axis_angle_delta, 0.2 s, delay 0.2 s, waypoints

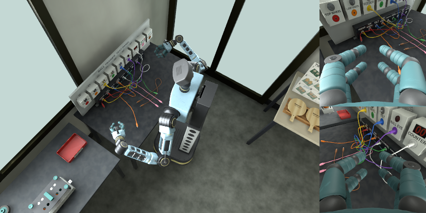R 405 -358 253, 58 70 -42, 77 -64 0, 22, tips 19 -19 131, 19 19 131, -19 19 131, -19 -19 131. L 404 358 253, 59 -69 -42, -76 -65 0, 22, tips 19 19 131, 19 -19 131, -19 -19 131, -19 19 131. Base. Camera -77 797 1731, 16 -42 -89, -92 -40 3

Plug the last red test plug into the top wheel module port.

right position: -0.1 0.2 0.0; rotation: 0.47 -0.88 -0.09 0.2; thumb: 0.0 0.0 0.0; index: 0.0 -0.1 0.0; middle: 0.0 0.1 0.0; ring: 0.0 0.0 0.0
left position: -0.1 0.2 0.0; rotation: -0.99 -0.09 0.13 0.5; gripper: 2.4; thumb: 0.0 0.1 0.0; index: 0.0 0.0 0.0; middle: 0.0 0.0 0.0; ring: 0.0 0.0 0.0
base: 1.8 14.8 9.2
